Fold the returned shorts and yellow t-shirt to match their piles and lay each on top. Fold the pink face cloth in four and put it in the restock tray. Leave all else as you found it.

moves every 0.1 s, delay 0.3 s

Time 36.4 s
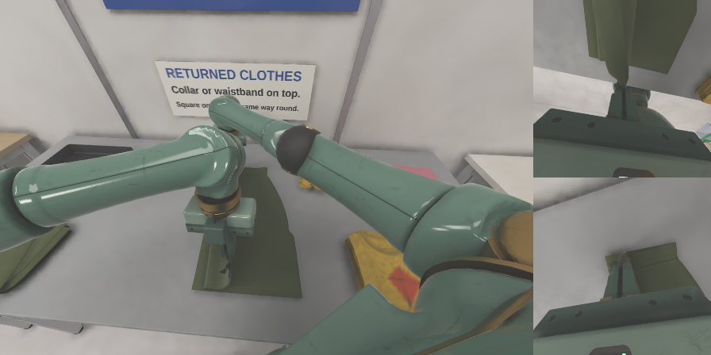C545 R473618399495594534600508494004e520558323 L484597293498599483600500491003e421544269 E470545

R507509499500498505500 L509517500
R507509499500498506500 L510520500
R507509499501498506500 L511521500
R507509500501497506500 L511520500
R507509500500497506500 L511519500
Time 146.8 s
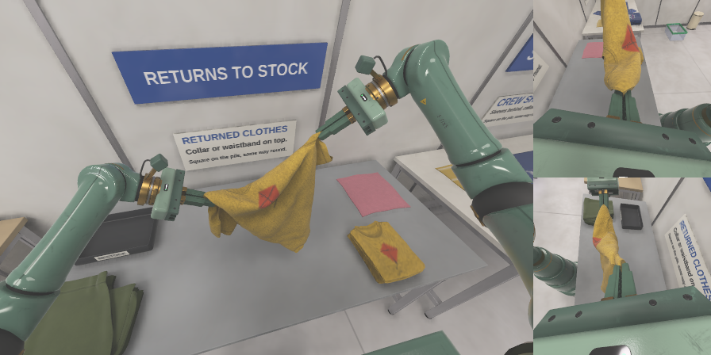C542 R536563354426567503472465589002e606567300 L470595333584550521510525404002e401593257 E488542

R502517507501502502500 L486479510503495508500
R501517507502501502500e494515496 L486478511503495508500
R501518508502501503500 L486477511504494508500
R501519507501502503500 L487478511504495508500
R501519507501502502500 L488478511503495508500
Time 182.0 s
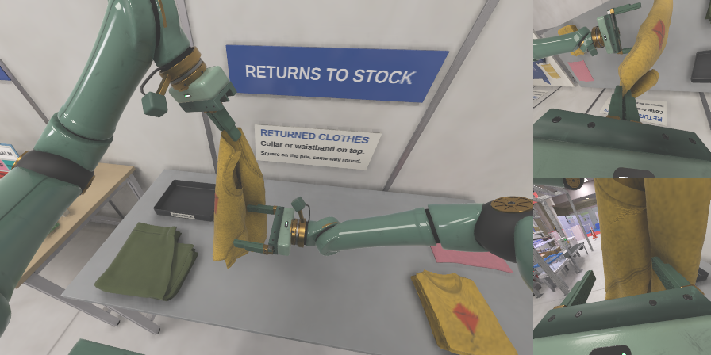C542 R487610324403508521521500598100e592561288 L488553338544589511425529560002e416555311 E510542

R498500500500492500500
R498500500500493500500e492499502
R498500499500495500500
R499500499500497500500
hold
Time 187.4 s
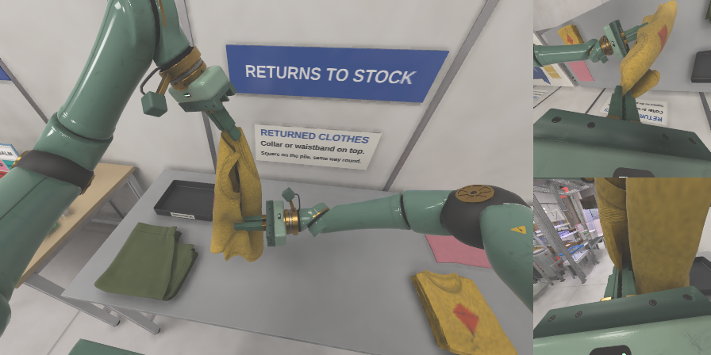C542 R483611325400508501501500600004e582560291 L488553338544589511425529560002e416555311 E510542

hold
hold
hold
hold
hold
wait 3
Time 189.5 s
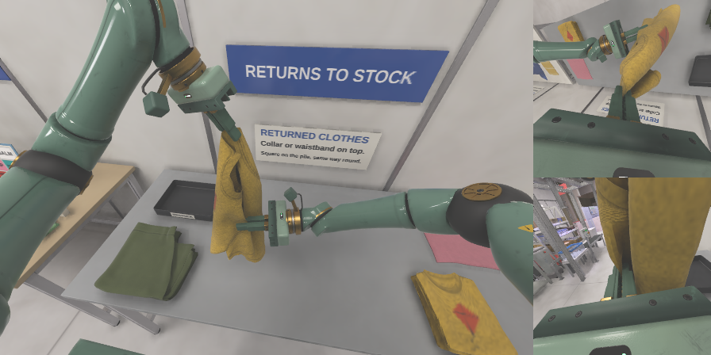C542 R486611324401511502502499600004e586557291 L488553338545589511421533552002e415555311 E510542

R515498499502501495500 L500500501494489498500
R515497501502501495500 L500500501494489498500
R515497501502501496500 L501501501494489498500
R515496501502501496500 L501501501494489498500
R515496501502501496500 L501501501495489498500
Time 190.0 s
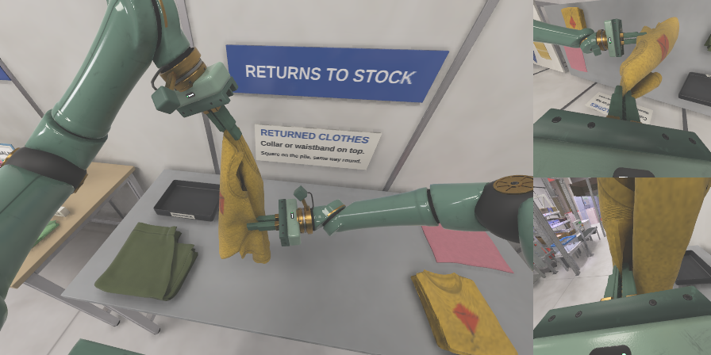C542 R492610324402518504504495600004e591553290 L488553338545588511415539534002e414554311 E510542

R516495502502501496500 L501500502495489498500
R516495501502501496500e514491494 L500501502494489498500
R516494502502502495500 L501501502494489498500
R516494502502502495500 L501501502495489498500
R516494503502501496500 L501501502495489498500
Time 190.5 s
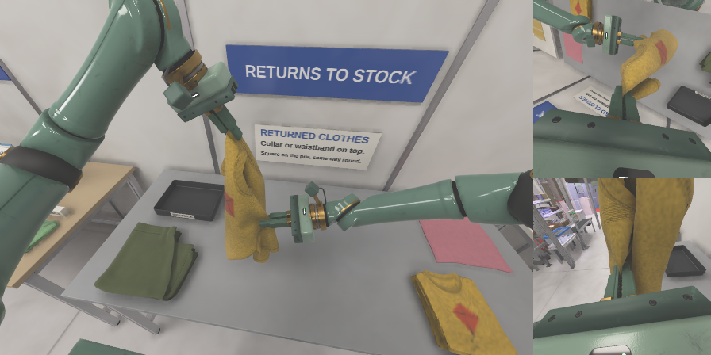C542 R500608325404525507505492600004e597547288 L489554340546588511411545512002e413553310 E510542

R516494503502501496500 L501502502494489498500
R516493503502501496500 L501502503494489498500e501502500
R517493503502501496500e512488492 L501502503494488498500
R517493503502501496500e512491492 L501502503495488498500
R517493503502501496500 L501502503495489498500
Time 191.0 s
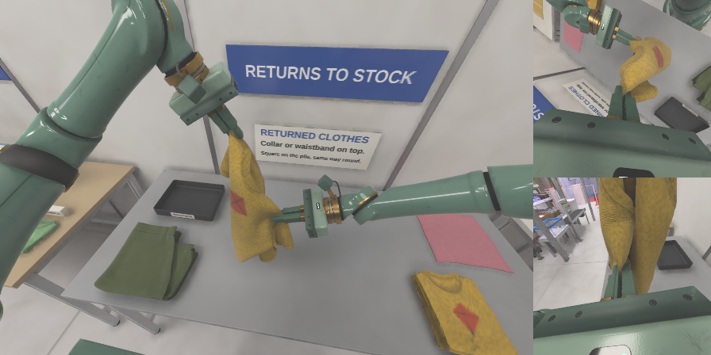C542 R509605327406533511507488599004e603541285 L489555341547588511413548490002e412552310 E510542

R517492503502501495500 L501502503494489498500
R517492504502502495500 L501502503494489498500
R517492504502502496500e511491491 L501502503495489498500
R518493503502501496500e510491491 L501502503495489498500
R519492503503501495500e509489491 L502502503495489498500
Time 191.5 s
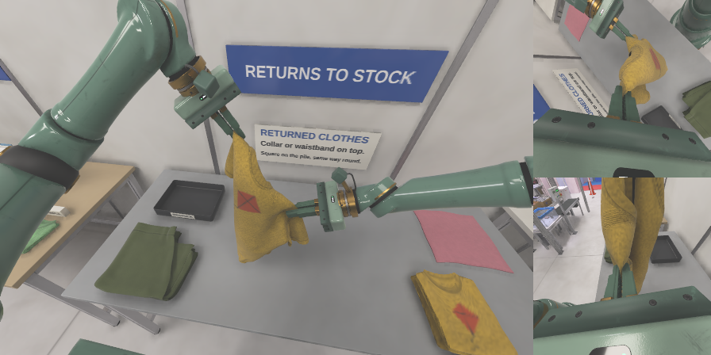C542 R519601329410541514508483598004e609532281 L490557343548587512420549465002e412553310 E510542

R518492504503502495500e508487491 L502502503495489498500
R518491505503503493500e507485491 L502503504496489497500
R519491506503504491500e505481491 L503504504497489497500
R520490506504505490500e502476491 L504504505498489496500
R520490506504505491500 L506504505498489496500
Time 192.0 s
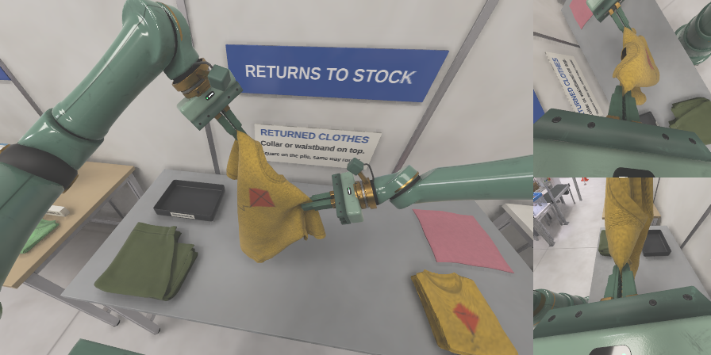C542 R527598331413546519510479597004e613528277 L491558345548587513430547447002e412552310 E510542

R521488507504505491500 L507505505498489496500
R522487508504505490500 L508505505498488497500
R522486508503504490500 L509506505498488497500
R521486508503504490500 L510506505499489497500
R522485509504505490500 L511507505499489496500
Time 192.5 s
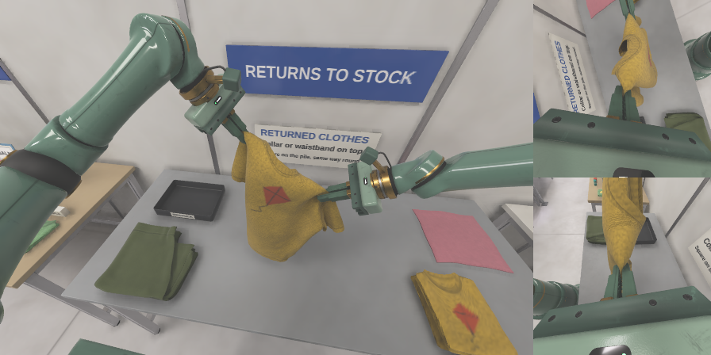C542 R538593334424558529514471595004e614517272 L493560348551584519445549432002e412555310 E510542

R523484510504505490500 L511508506498489496500
R523483510504505490500 L512508506498489496500
R522482510504505490500 L512508506498489497500
R522482510504505491500 L511508506498489497500
R522483510504505491500 L510507506499490497500
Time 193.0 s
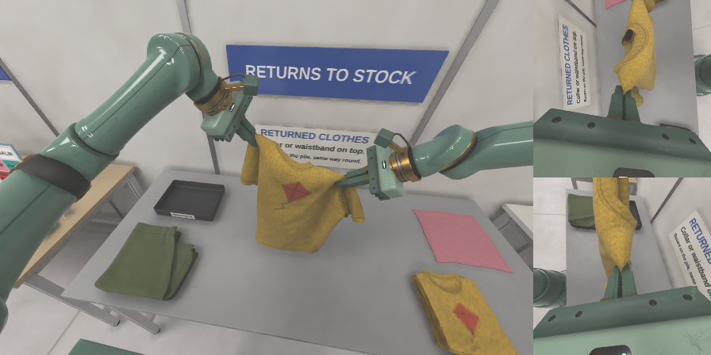C542 R549586339438568539515462591004e614506266 L499564351551582527463549421002e415558310 E510542

R518487508503504493500 L509506505499491497500
R513490506502503495500 L506505503499493498500
R507494503501501497500 L503502501
L501500500
hold
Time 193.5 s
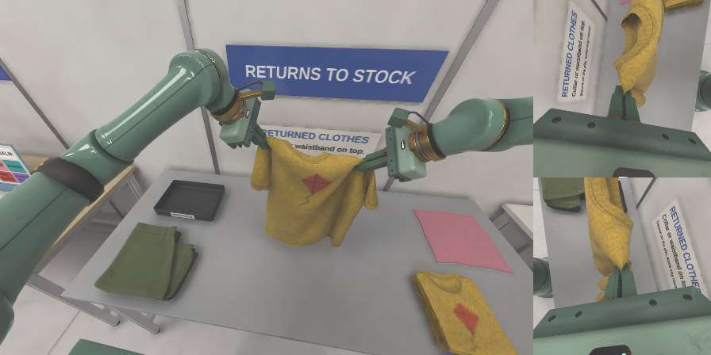C542 R561577344453574548516454587004e615501261 L505569355549580534482547414002e419561311 E510542

hold
R500500499
E492500
E472500
E450500
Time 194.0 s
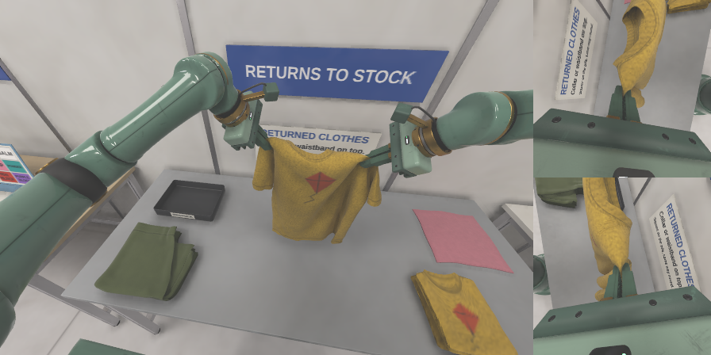C542 R562576345455575549515453587004e615500260 L505569355549580534484547413002e420561311 E510542

E442500
E455500
hold
hold
hold
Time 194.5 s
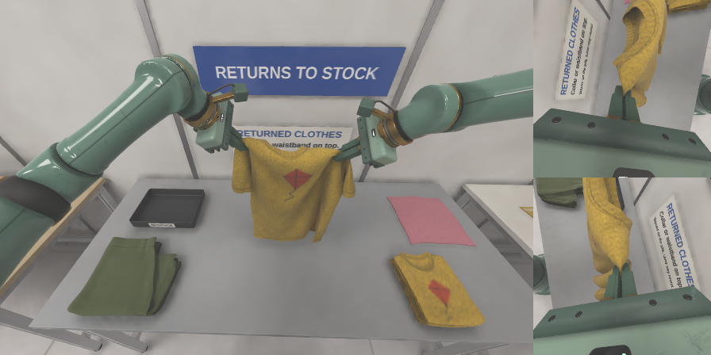C542 R543576352448575541502453588004e608501277 L485569354543580541498547412002e408561297 E501542

hold
hold
hold
hold
hold
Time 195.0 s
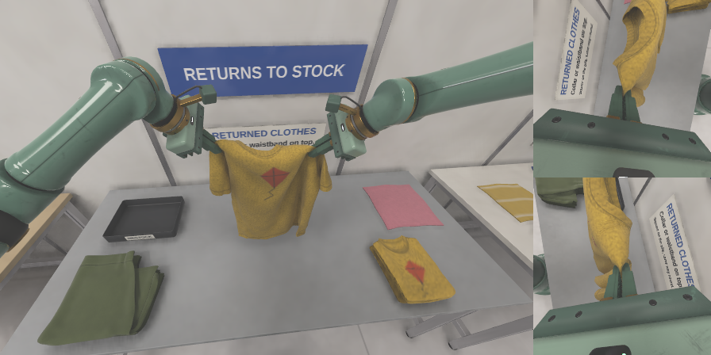C542 R532576355445575536494453588004e604501286 L474569352539580545505547412002e402561289 E496542

hold
hold
hold
hold
hold
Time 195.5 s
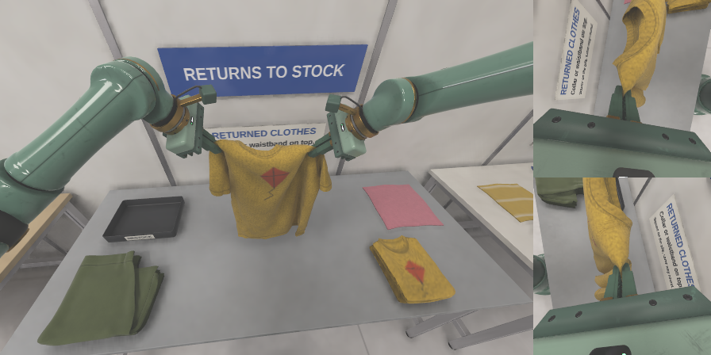C542 R532576355445575536494453588004e604501286 L474569352539580545505547412002e402561289 E496542

hold
R500500501502501499500 L499499501501499500500
R501500503503502498500 L499499503503499501500
R501500505505503497500 L498500505505498503500
R501500507506504496500 L498500506506498503500
R501500507507504496500 L498499507507497503500
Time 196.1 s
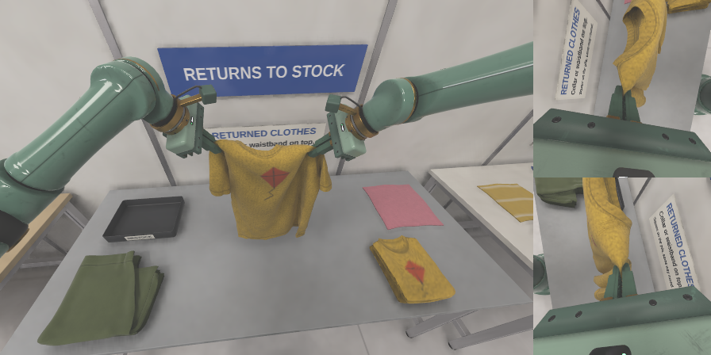C542 R532576356445575537494452588004e603500286 L474569352539580546506547412002e402561288 E496542

R500500507508503496500 L497499507507497504500e503506500
R501500507508503496500 L497499507507497504500
R501500507507504496500 L497500507507498504500
R501500508507504496500e496500503 L498500507507498503500
R501499508507503496500e498503504 L498499507507498503500
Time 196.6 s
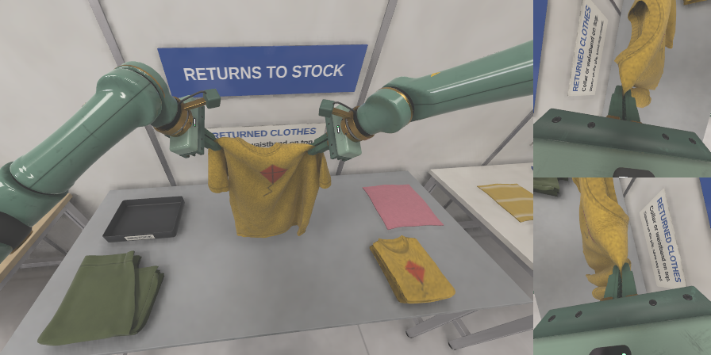C542 R533576359452574548496443582004e602500287 L473569355533577555506557418002e403563289 E496542

R501499507507503496500e505511504 L497499507506497504500
R501499507507503496500e509517505 L498499507506497504500
R501499506507503497500e509517505 L499499505506498503500
R501499505505502498500e506512504 L499499504504499502500
R500499502503502499500 L498500502502499501500
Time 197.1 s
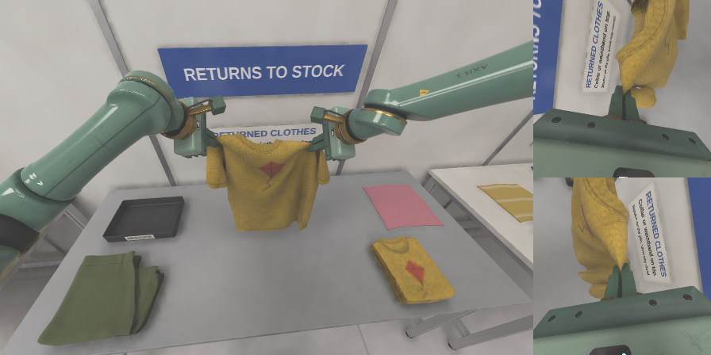C542 R533577363461570559496434575004e601501289 L471569359525572565505566425002e404565289 E496542

R500499501 L499500500
hold
hold
hold
hold
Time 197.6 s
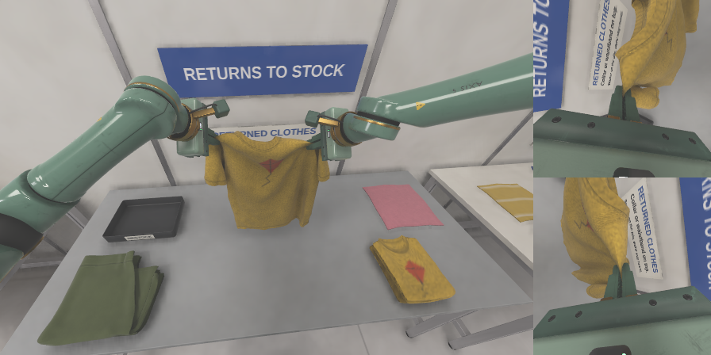C542 R533577365466567566496429571004e603506290 L471569361521568570505570429002e405565289 E496542

hold
hold
hold
hold
hold
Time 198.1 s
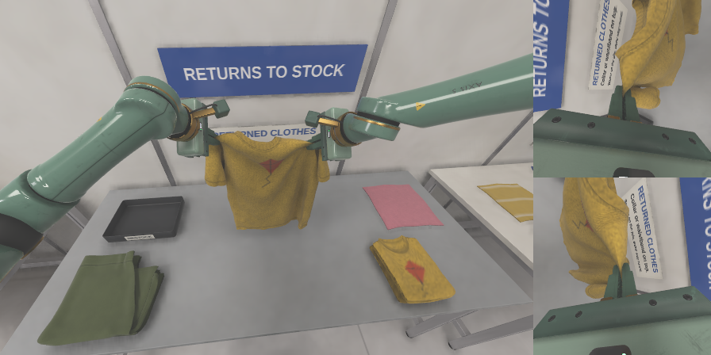C542 R533577365466567566496429571004e603506290 L471569361521569570505570429002e404565289 E496542

hold
hold
hold
hold
hold
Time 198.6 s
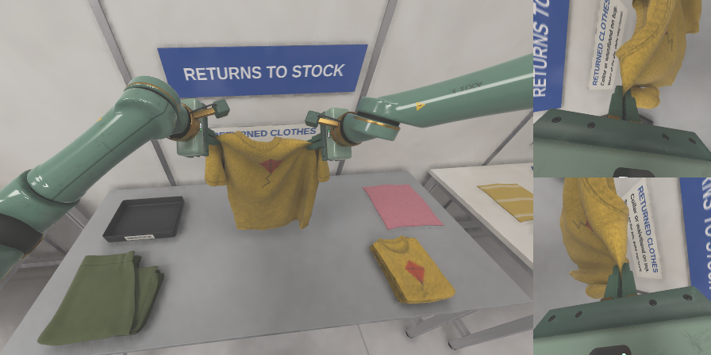C542 R533577365466567566496429571004e603506290 L471569361521569570505570429002e404565289 E496542

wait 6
R501499499 L499499499
R502499499e505504499 L498499499
R503499500500499500500e507506499 L497499499
R503500500e507506499 L497500499
R504499500e506506499 L497500499
R504500499e507506498 L497500499501500500500
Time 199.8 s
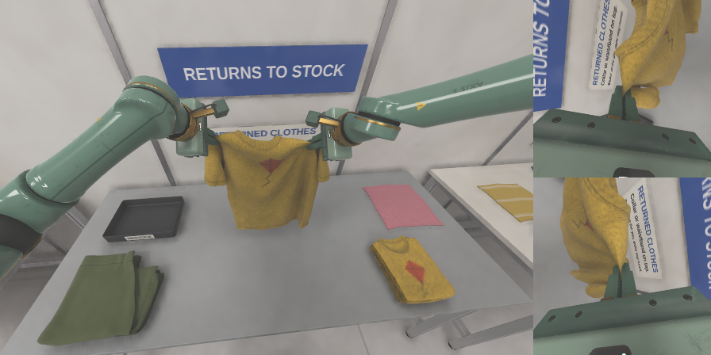C542 R534577365466567566496429571004e604507290 L470569361521568570505570429002e404565289 E496542

R503499499e506506499 L496499499
R503499500e506507499 L496499499
R503499500e506506499 L496499500
R504500500e505506499 L497499500
R504500500e506505498 L497499500
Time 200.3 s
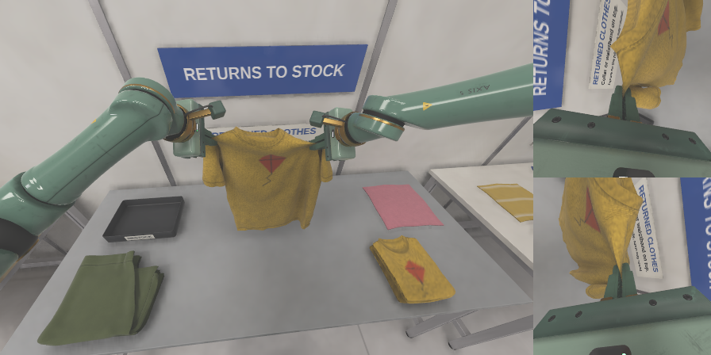C542 R536577365465567565495429571004e608511289 L469569361522568570505571430002e402566287 E496542

R504500500e507507498 L496500499
R499499499e499499500 L501499499
L502499499
hold
hold
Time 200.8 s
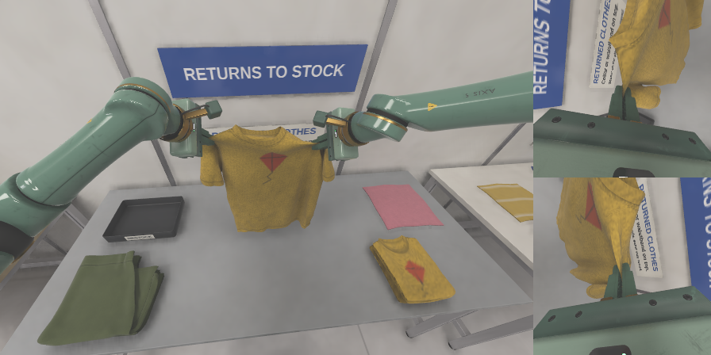C542 R537577366465567565496429571004e610513289 L467569361521568570505571430002e402566287 E496542

hold
hold
hold
hold
hold
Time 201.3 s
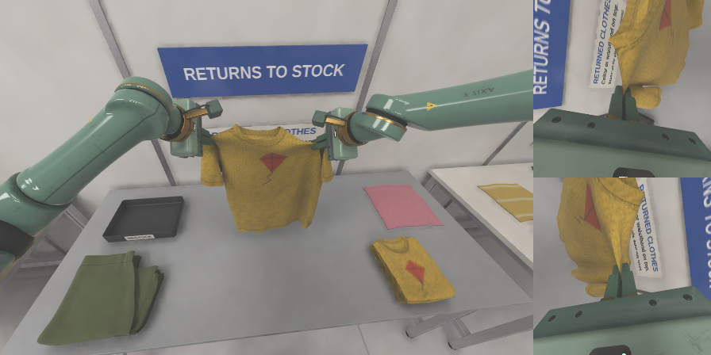C542 R536577365465567565496429571004e609512289 L468569361521568570505571430002e402566287 E496542

hold
hold
hold
hold
hold
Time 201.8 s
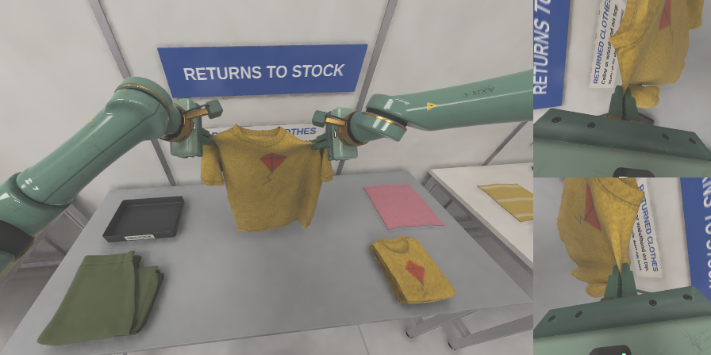C542 R536577365465567565496429571004e609512289 L468569361521568570505571430002e402566287 E496542

hold
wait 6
R500501512501499501500e501511505 L500501512501501500500
R499502526502498502500e500521510 L500504525502501500500
R499506539503497502500e497529514 L501508538503501500500
R499508545504497503500e491530517 L501510545505501500500
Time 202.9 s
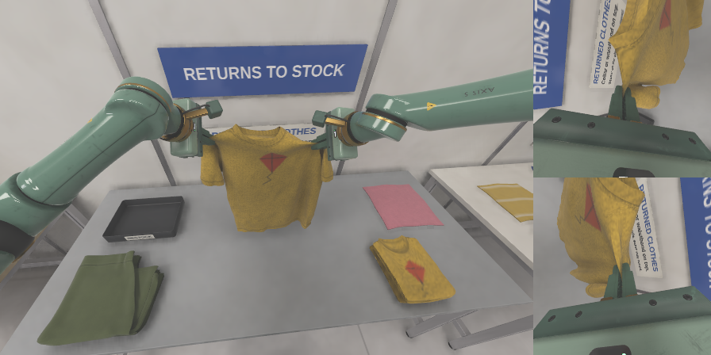C542 R536577366465567565495429571004e609512289 L468569362522568570505571430002e402566287 E496542

R500509545505497503500 L500511545506501500500
R500508541505496504500 L500511541506500499500
R499509536505496504500 L500512535505500499500
R499510532506496504500 L500512530505501500500
R499512527506496503500 L501513526506501500500
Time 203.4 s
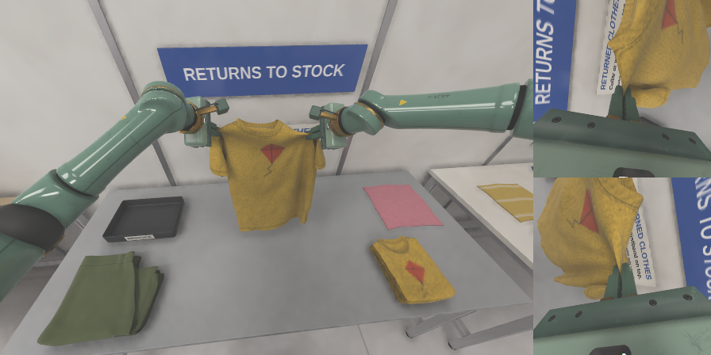C543 R536581386459562566495426567004e605524296 L468574382523564573503575434002e410567291 E496542

R500512523505497503500 L501514522506501500500
R499512518505497504500 L501514517505501500500
R499513514505496504500 L501514513505501499500
R499515510505496504500 L501515510505501499500
R500515507505497504500 L501516506505501499500
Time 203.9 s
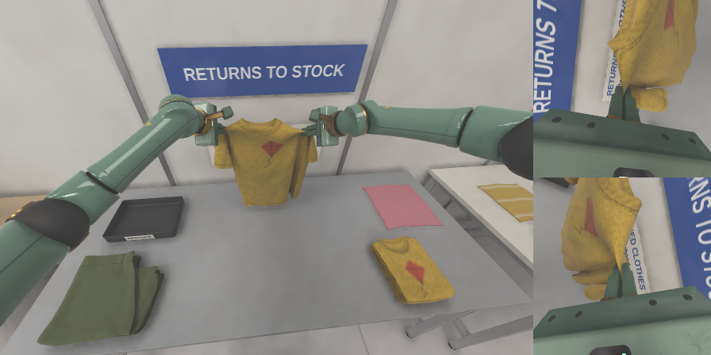C543 R536587401450554568495420560004e598537302 L469582397525558578503580440002e418569294 E496542

R500515503504497503500 L501516502505500500500
R500516498503498502500 L500517497504500500500
R500518489502499501500 L501518489
R501519480 L501519481
R502520474 L502520474
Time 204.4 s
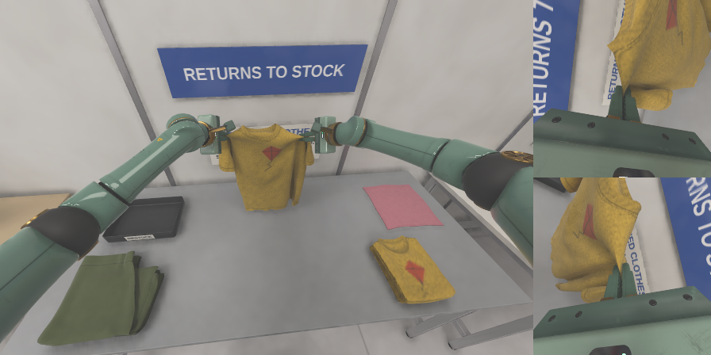C543 R535595405443546568496416554004e595554303 L469590401526551582503584446002e420573293 E496542

R503521471e518492492 L502521471
R502521473e513488495 L502520473
R501520476 L501520476
R501520477 L501520477
R501519477499500500500 L501520477
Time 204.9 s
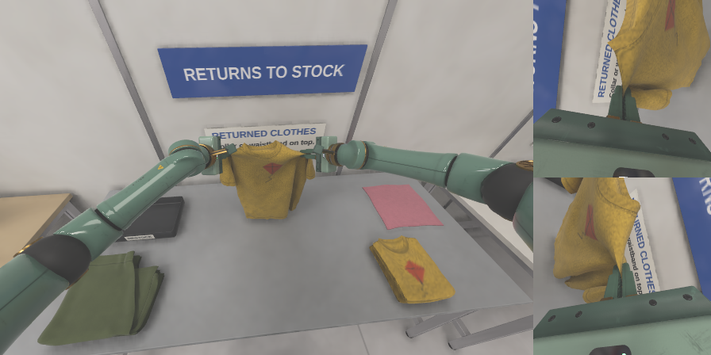C542 R536607393443545569497415553004e603554299 L470602389526550583503585447002e414584284 E496542

R502520477 L501520477
R503520478 L501520477
R503520478499500500500 L502520477
R501520478e506508495 L502520477
R501520478e507511494 L502520477
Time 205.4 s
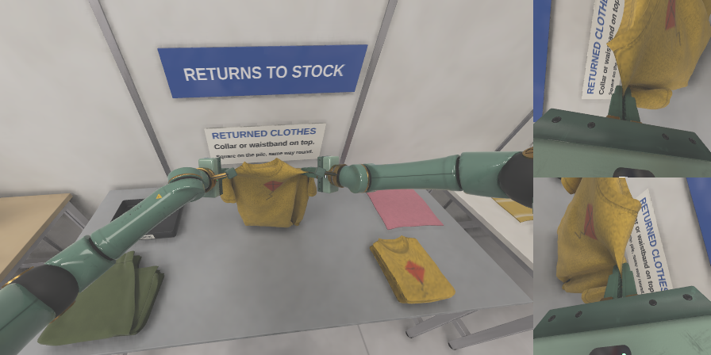C542 R537617383443546568497416554004e604548299 L470612378526550582503585447002e412591277 E496542

R501520478e508513493 L501520477
R501519478e508514492 L501520477
R501519478499499500500e507513492 L502520478
R502519479e506512493 L502520478
R501520478499500500500e506514492 L501521477500500499500
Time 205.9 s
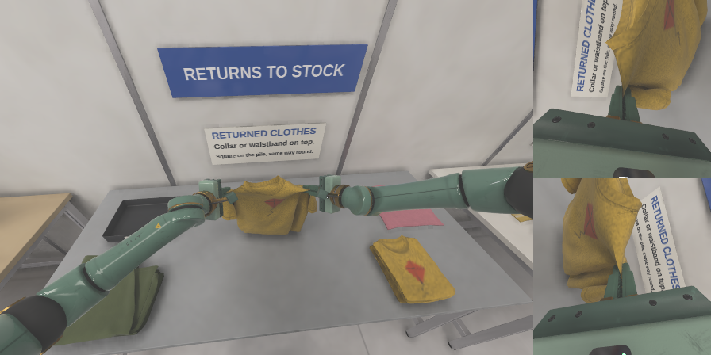C542 R538627372443546568497416554004e607552297 L471622366526550582503585447002e409598267 E496542

R501519478e506513492 L501520477
R501519478 L501519477
R502520479 L502520477
R502519479499500500500 L502520477
R501518479 L502520477
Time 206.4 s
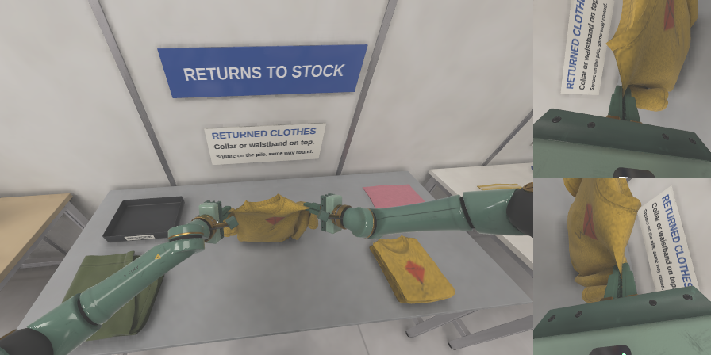C542 R538637360443547567496417556004e610559293 L471633355526550582503585447002e408604257 E496542

R501518479 L501520477
R501518480 L501519478
R502518481e500510495 L501518479
R502515484499500500500 L501515483
R501510489 L501511487
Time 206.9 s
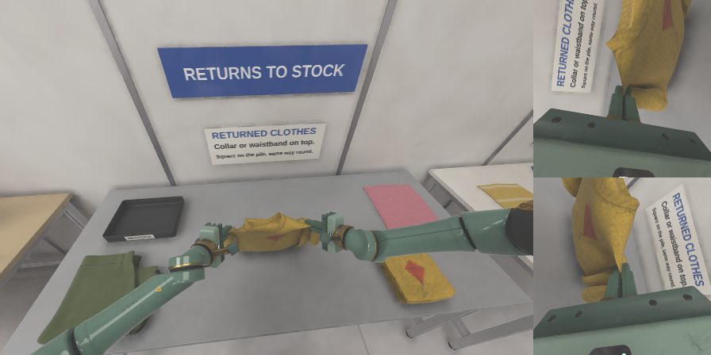C542 R539648349443548567496418556004e612567289 L472645342526550582503585447002e409609244 E496542

R500505494 L500506493
L500502498
hold
hold
hold
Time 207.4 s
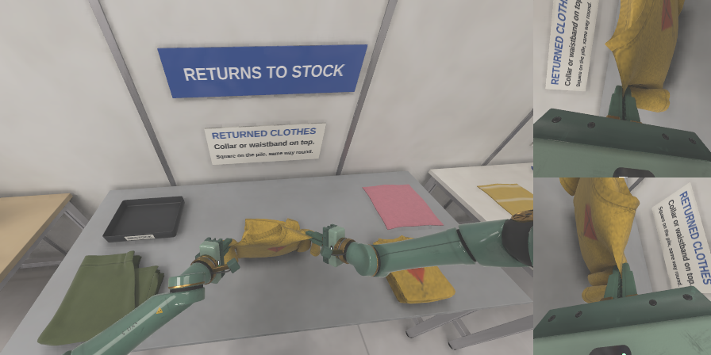C542 R539653344443549566496418557004e611570288 L472650337526550583503585447002e409611238 E496542

hold
hold
hold
hold
hold
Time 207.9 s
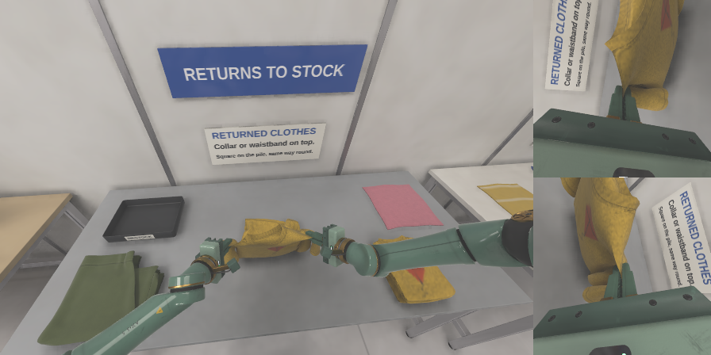C542 R539653344443549566496418557004e611570287 L473650337526550582503585447002e409611238 E496542

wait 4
R500503496 L500503496
R500507493 L500507492
R501511489501501500500 L501511488
R501513486 L501512486501501500500
R501514484501501499500 L501514484
R501514484 L501515483501500500500
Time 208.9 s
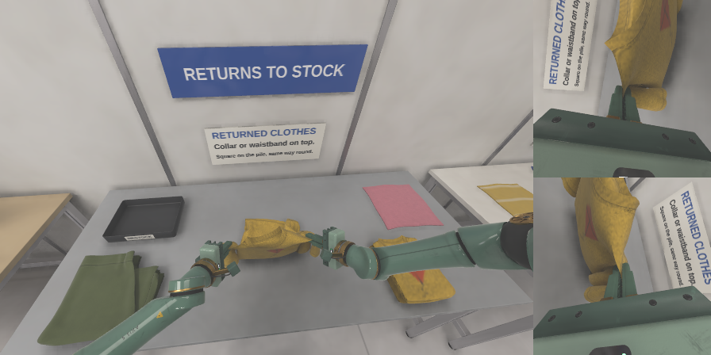C542 R539655342443549566496418557004e611571287 L473653335526550582503585447002e410611237 E496542

R501515485 L501516483
R501515485501501500500e496511496 L501516483
R501515484501501499500 L501515483
R501515484501501499500 L501515483501500500500
R501515484 L501515483
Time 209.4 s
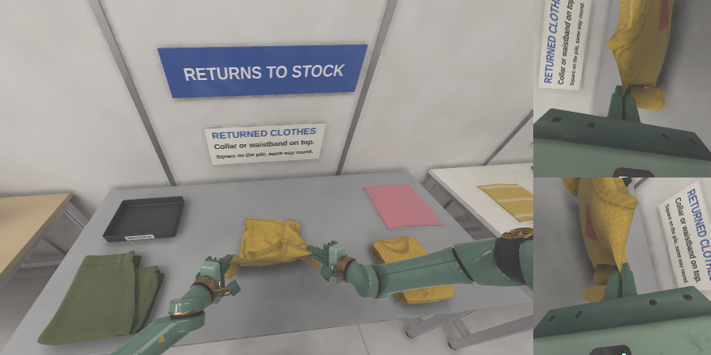C542 R540664334444548568497417556004e610578284 L473661325526550583503585448002e412613227 E496542

R501514484501501500500 L501515483
R501514484501501499500 L501515483
R501514484 L501515483
R501514484500501499500 L501515483501500501500
R501515484 L501515483
